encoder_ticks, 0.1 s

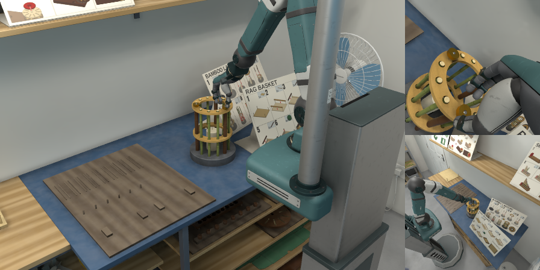R joints 11 12 132 -3 -6, 515 -73 1111, 1 -6 -100, 99 -10 2, 42, tips 15 18 124, 22 77 127, 4 74 126. Torso joints 778. Base. Camera -541 906 1764, 67 -56 -48, -65 -76 -2
2168,2187,3555,2017,1982,42,15,18,124,22,77,127,4,74,126,778,0,0,2048

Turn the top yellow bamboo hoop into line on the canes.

2164,2185,3556,2024,1935,52,15,13,123,22,81,126,4,80,125,778,0,0,2048
